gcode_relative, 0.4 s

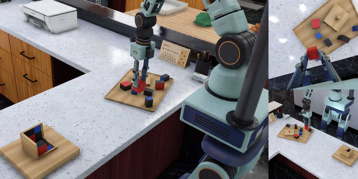R 448 -64 123, 0 1 -100, -3 -100 -1, 41. Base. Camera -278 881 793, 53 -67 -52, -75 -65 7

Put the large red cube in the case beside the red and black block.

G91 G1 X5.9 Y92.6 Z17.5 A-0.1 B0.0 C0.3 S31.9
